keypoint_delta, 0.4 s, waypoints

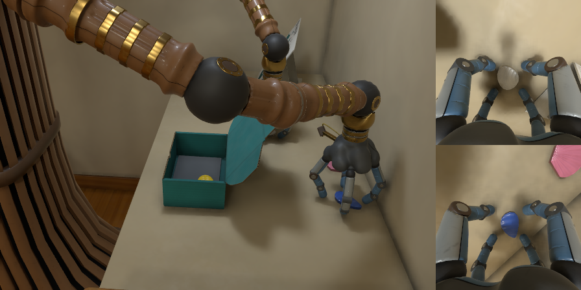R 355 667 835, 6 100 0, 96 -6 -26, 88, tips 0 -53 179, 54 0 179, 0 54 179, -54 0 179. L 185 670 1181, 0 100 0, -85 0 53, 82, tips 0 51 179, 50 0 179, 0 -51 179, -51 0 179. Base. Camera 689, 2 53 85, 100 -3 0

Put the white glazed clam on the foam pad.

R502502500518498494474504506t500513500i487500500m500488500r513500500 L500500500521500487479500513t500486500i487500500m500513500r513500500 B500500500
